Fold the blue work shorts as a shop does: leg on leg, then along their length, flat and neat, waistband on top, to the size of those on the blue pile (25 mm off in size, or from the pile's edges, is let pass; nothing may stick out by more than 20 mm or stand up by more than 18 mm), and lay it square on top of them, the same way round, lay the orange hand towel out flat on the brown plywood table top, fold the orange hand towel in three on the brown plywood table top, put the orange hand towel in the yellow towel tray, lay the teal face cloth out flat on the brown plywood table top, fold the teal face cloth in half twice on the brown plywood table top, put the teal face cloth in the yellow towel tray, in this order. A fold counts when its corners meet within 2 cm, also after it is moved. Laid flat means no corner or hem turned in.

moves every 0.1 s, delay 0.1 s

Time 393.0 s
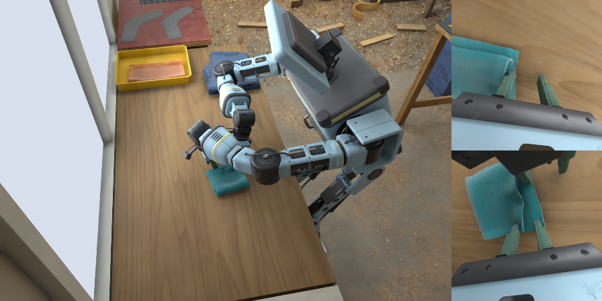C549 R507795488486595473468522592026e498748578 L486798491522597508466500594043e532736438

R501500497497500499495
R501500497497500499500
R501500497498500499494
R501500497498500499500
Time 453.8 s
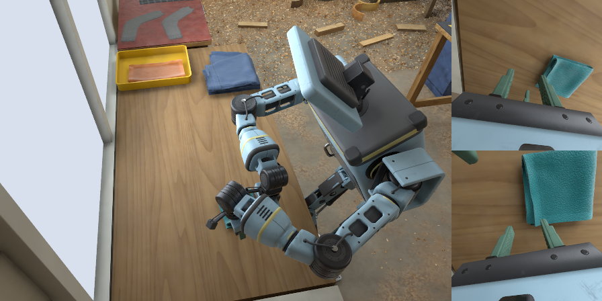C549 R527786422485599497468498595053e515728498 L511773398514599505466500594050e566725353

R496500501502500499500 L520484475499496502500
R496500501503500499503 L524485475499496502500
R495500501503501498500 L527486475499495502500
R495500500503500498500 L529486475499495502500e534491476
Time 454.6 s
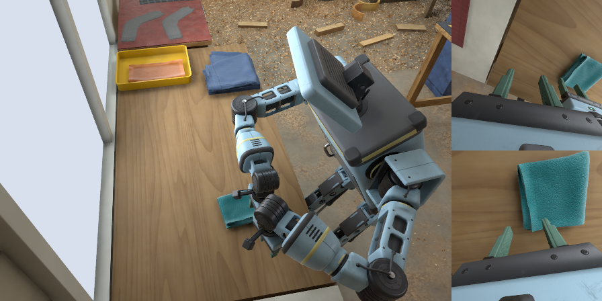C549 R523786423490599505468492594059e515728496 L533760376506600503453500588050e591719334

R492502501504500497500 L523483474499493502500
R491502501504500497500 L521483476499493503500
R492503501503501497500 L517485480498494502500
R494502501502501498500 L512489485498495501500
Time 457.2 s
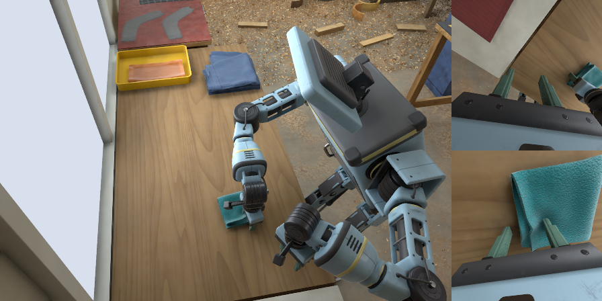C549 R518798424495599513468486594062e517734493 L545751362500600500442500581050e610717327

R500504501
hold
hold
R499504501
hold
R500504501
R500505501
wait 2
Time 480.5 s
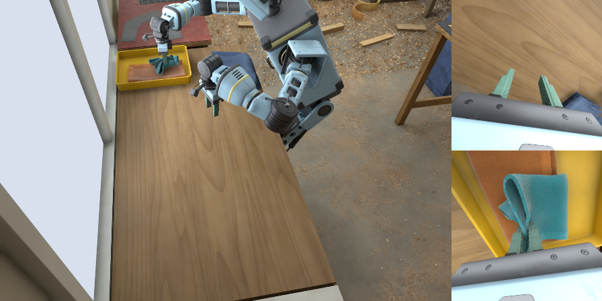C549 R418783651499600505487494599009e471731707 L485751521501600500451500587050e546716479

R501506494512499501500
R501505495509500501500
hold
hold
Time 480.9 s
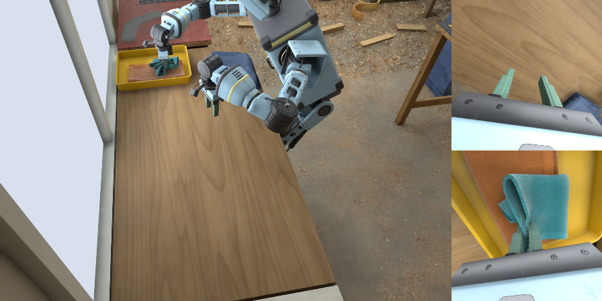C549 R419785649497598521487479597009e468731698 L485751521501600500451500587050e546716479

hold
hold
hold
R500500500503500500500
R499499500506500501500
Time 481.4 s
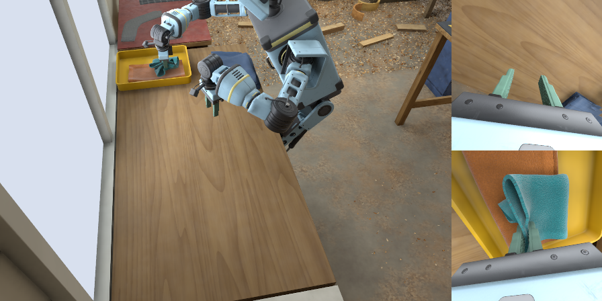C549 R419785649497598521487479597009e468731698 L485751521500600500451500587050e546716479

R498497500509500502500
R497496500511500502500
R497496499512500501500
R498496500512500501500
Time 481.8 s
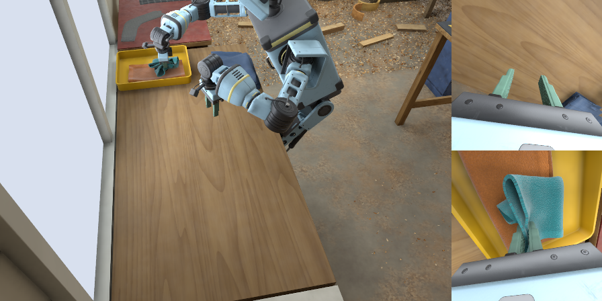C549 R418784649495595532488468594009e467729692 L485751521500600500451500587050e546716479

R498496500513500502500e498491479
R497496499513500502500e499488477
R497497498512500502500e499488475
R497497499511500502500e500489477
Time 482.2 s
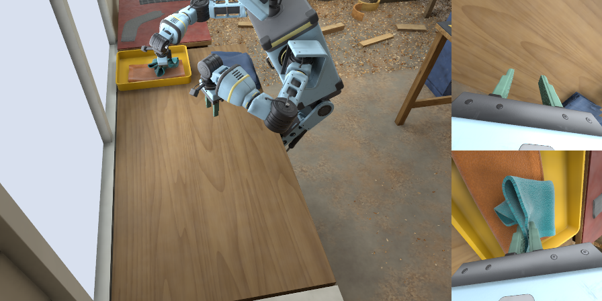C549 R417782649494587549489451586009e466726683 L485751521501600500451500587050e546716479

R498498500510500501500
R498498499507500501500e501495484
R499499499
hold
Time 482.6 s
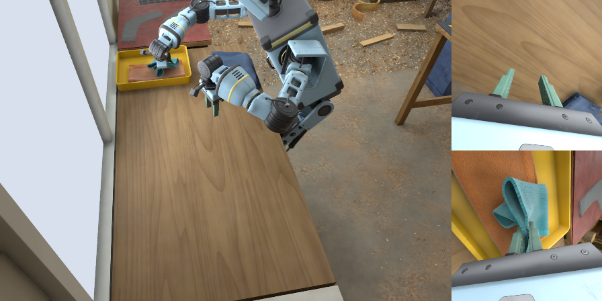C549 R416782648492579560490439579009e466723674 L485751521500600500451500587050e546716479

R500500501501500500500
hold
hold
hold
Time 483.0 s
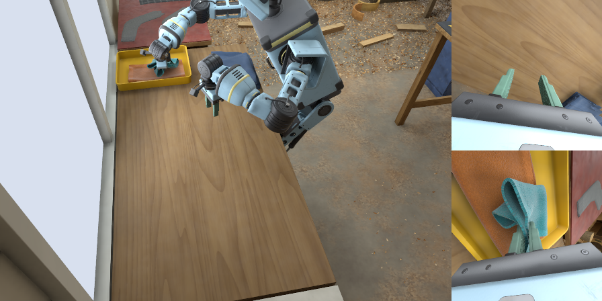C549 R416781648492579561490438578009e467722674 L485751521500600500451500587050e546716479

R499497500500502500500
R497494500499505500500
R493492501498508500500
R491492501498510500500
R489494500497511500500
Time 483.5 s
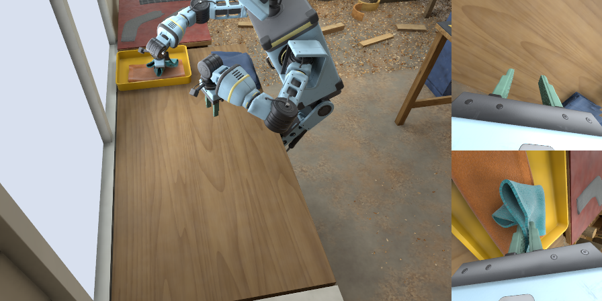C549 R414779648496580560495440580009e467722672 L485751521500600500451500587050e546716479

R487498500497511500500
R487500500496511501500
R489502499496509501500
R495507499495504501500
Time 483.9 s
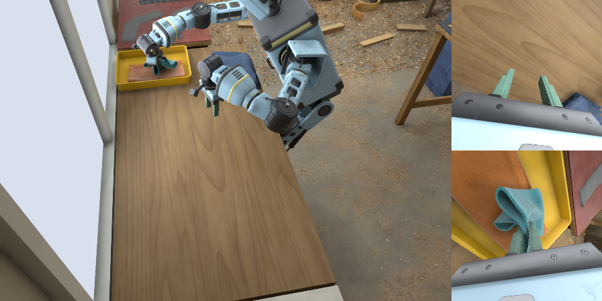C549 R409778648506583555509444583009e468724662 L485751521501600500451500587050e546716479

R503510498495498501500
R508511498494495501500
R510511497494494501500
R512509498495493500500
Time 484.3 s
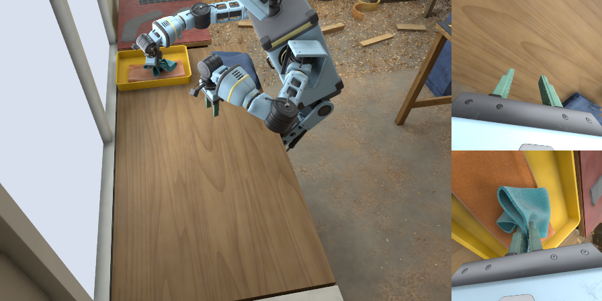C549 R410781648505587549509451587009e467725667 L485750521500600500451500587050e546716479

R512507498496492500500
R513506498496491500500
R513506498496491499500
R513506499496492499500
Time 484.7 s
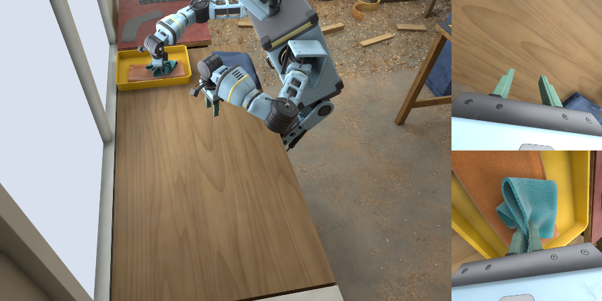C549 R415785647499590544499456590009e466724679 L485751521500600500451500587050e546716479

R513505499497493499500
R511504499498494499500
R508502499498495499500
R504501499
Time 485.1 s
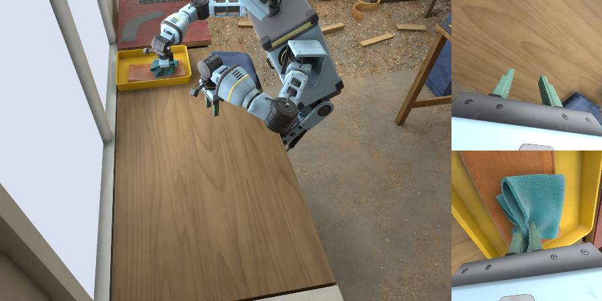C549 R420787646495591540488460591009e466724686 L485751521500600500451500587050e546716479

hold
hold
hold
R500500500499500498500
R499499500497501495500
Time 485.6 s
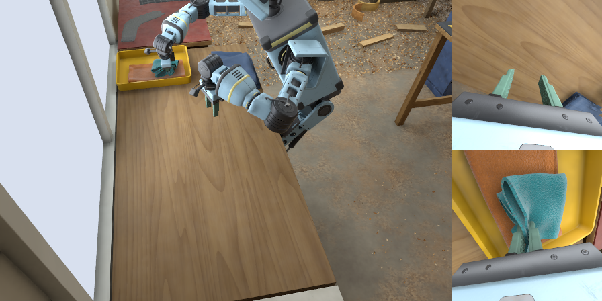C549 R421787646494592539486461591009e466724687 L485751521500600500451500587050e546716479

R499498500495502493500
R498497500495503491500
R498497500494503490500
R498497499494503490500
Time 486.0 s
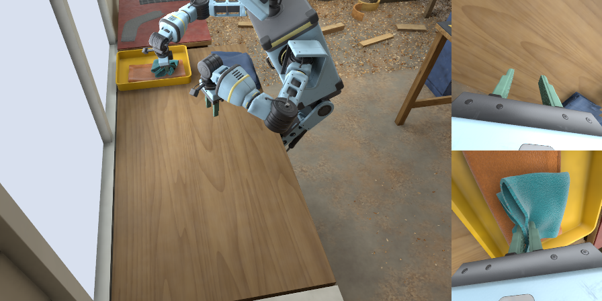C549 R420786646505594534486467593009e466725686 L485750521500600500451500587050e546716479

R498496500494503490500
R499496500494503490500
R498497500494502491500
R498497500494502491500
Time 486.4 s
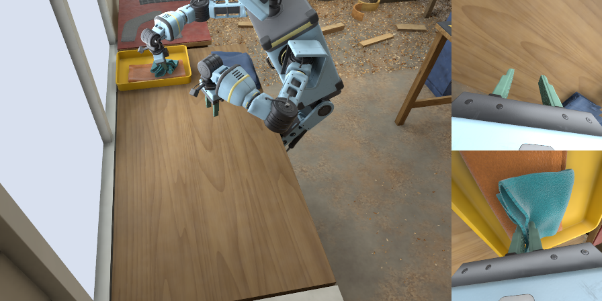C549 R420785646521595525486478596009e466726683 L485751521500600500451500587050e546716479

R498496500493502490500
R498496501494502490500
R498497501495502492500
R498498500497501495500
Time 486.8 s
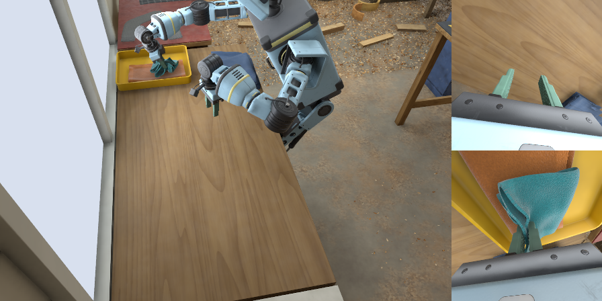C549 R419783646535592515486489598009e467727676 L485750521500600500451500587050e546716479

R499499500498501497500
hold
hold
hold
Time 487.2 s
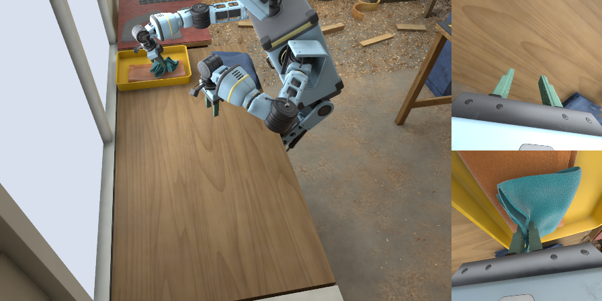C549 R418783646540591512487493599009e467728670 L485751521500600500451500587050e546716479

R500501500500500502500
R500502500501501504500
R500502500502503505500
R501503500503503507500
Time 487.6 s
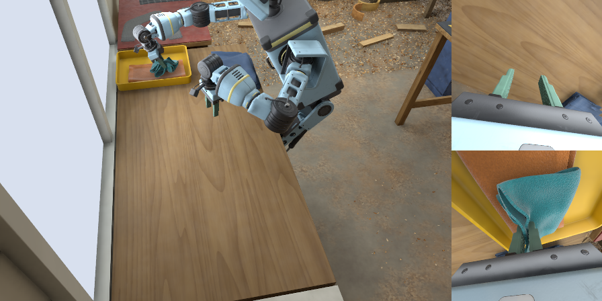C549 R418783646536592513489491599009e467728674 L485751521500600500451500587050e546716479

R501504499504503508500
R500504500504503508500
R500504499504503507500
R501505500505503507500
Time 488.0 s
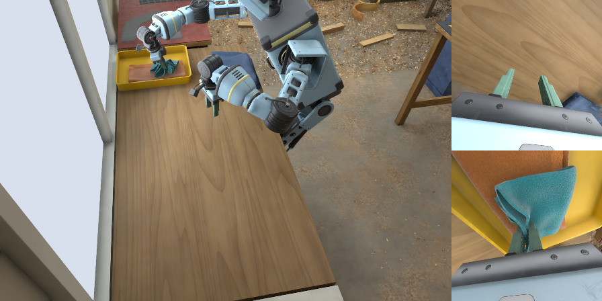C549 R419785646526595517494484598009e466727681 L485751521500600500451500587050e546716479

R501505499506502507500
R501505499506502508500
R501504499505502506500
R500503500503501504500
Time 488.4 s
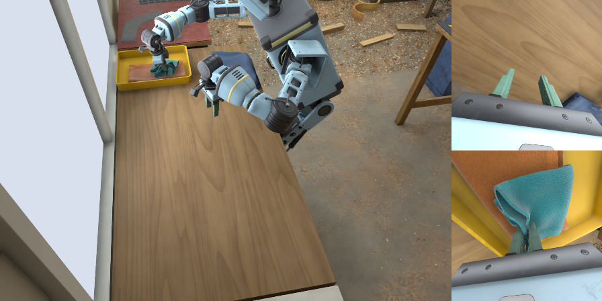C549 R419787646516595525500475597009e466727684 L485751521500600500451500587050e546716479

R500501500502500502500
hold
R500500500
hold
R500500500500501500510
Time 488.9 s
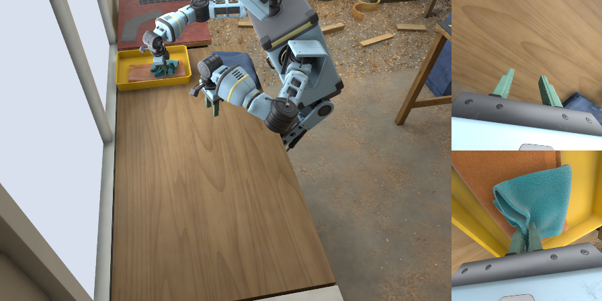C549 R419788646514595527500473596009e466727684 L485751521500600500451500587050e546716479

R500500498497501500508
R500500496494501501509
R500499495493500500500
R500498495492500500508
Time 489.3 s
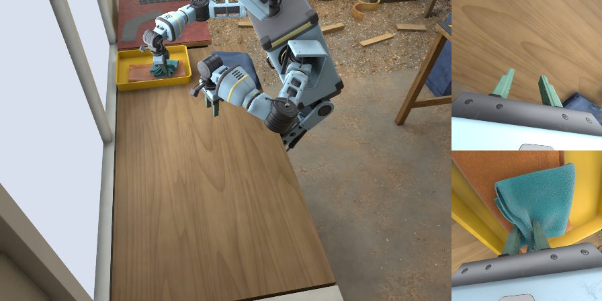C549 R419788645514597521502478598025e466727686 L485751521500600500451500587050e546716479

R500498496491500500500
R500497496491500500507
R500497496491500500500
R500498496493500500500
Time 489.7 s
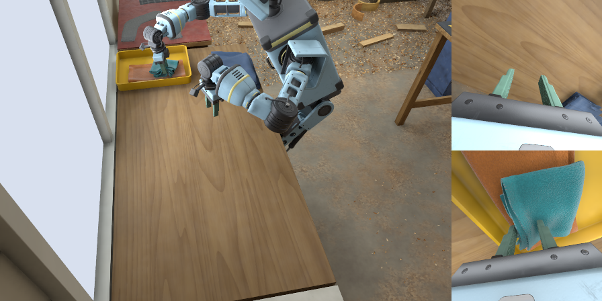C549 R419786643514599509501491600040e467727690 L485751521500600500451500587050e546716479

R500499498496500500500
hold
hold
hold
R500497499499500501500
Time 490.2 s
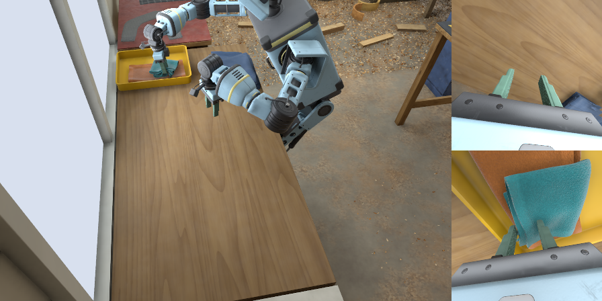C549 R419786642514599503501496600040e467728693 L485751521500600500451500587050e546716479

R501493499498500502504
R502488499498500504500
R503486499498500506500
R506486499498500508500
